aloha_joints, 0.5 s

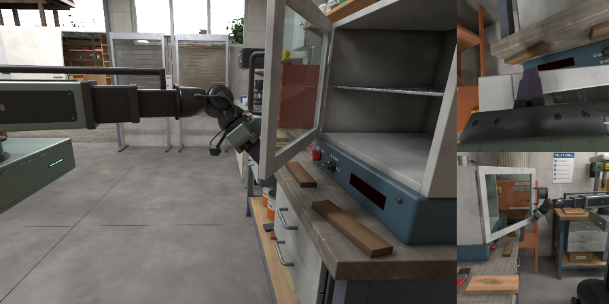R joints -16 66 66 -26 -56 42, 677 111 1035, 63 -20 -75, 30 95 0, 0. Torso joints 702. Base. Camera 562 -489 1227, 4 96 -28, 100 -4 1
[-0.281, 0.066, 0.066, -0.459, -0.984, 0.728, 0.00, 0.702, 0.000, 0.000, 0.000]

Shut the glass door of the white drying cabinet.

[-0.124, 0.108, 0.108, -0.253, -0.876, 0.391, 0.00, 0.701, 0.000, 0.000, 0.000]
